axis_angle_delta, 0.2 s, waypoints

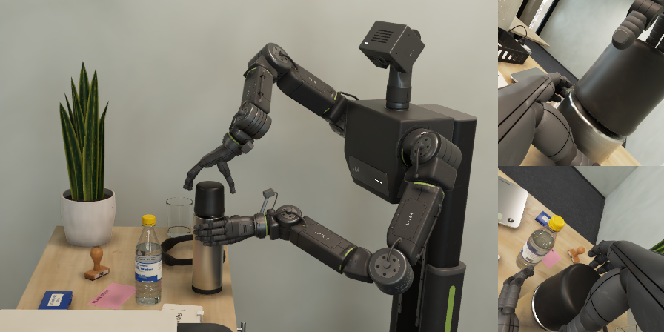R 570 -14 275, 0 0 -100, 90 -44 0, 81, tips 12 -14 102, 18 103 95, 4 94 103, -11 94 100, -24 91 83. L 571 -22 183, 60 -78 -17, -80 -60 -7, 81, tips 12 27 94, 18 -108 91, 3 -102 97, -11 -103 94, -25 -103 73. Camera 1202 1673 851, -38 -88 -27, -92 39 4

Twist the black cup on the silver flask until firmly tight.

right position: 0.0 -0.4 -0.1; rotation: 0.09 0.02 1.00 5.5; thumb: 0.1 -0.1 0.0; index: 0.0 -0.9 0.6; middle: 0.0 0.1 0.0; ring: 0.0 0.0 0.0; little: 0.0 0.0 0.0
left position: 0.0 0.0 0.0; rotation: -0.08 0.69 -0.72 0.1; thumb: 0.0 -0.2 0.1; index: 0.0 0.4 0.3; middle: 0.0 -0.1 -0.1; ring: 0.0 -0.1 -0.1; little: 0.1 0.2 0.2
